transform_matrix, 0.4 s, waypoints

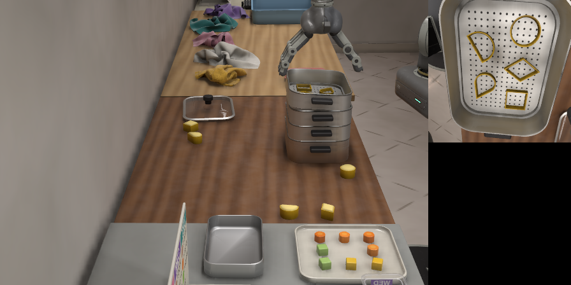R 398 -49 244, 0 0 -100, 98 -20 0, 152, tips 0 -106 168, 30 104 170, 0 104 170, -30 103 170. Base. Camera 972 1703 788, -14 -91 -39, -99 16 -2
matrix: 0.202 0.979 -0.004 0.398 0.979 -0.202 0.000 -0.049 -0.001 -0.003 -1.000 0.244; gripper: 0.152; thumb: 0.000 -0.106 0.168; index: 0.030 0.104 0.170; middle: 0.000 0.104 0.170; ring: -0.030 0.103 0.170
base: 0.000 0.000 0.000

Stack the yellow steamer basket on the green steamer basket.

matrix: 0.202 0.979 -0.005 0.400 0.979 -0.202 -0.001 -0.050 -0.002 -0.005 -1.000 0.236; ring: -0.030 0.104 0.170
